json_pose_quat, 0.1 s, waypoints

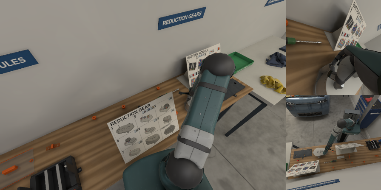R 507 -372 75, 2 -1 -100, 75 -66 2, 0, tips 17 35 107, 19 54 109, 7 43 71. Base. Head -17 50. Camera 13 150 853, 62 -19 -76, -29 -96 0
{"arm": {"position": [0.507, -0.372, 0.075], "rotation": [0.011, 0.911, 0.411, 0.006], "gripper": 0.000, "thumb": [0.017, 0.035, 0.107], "index": [0.019, 0.054, 0.109], "middle": [0.007, 0.043, 0.071]}, "base": [0.000, 0.000, 0.000], "head": [-0.298, 0.870]}

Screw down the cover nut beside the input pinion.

{"arm": {"position": [0.507, -0.372, 0.074], "gripper": 0.003, "thumb": [0.013, 0.033, 0.106], "index": [0.023, 0.058, 0.108], "middle": [0.007, 0.043, 0.069]}, "base": [0.000, 0.000, 0.001], "head": [-0.292, 0.870]}
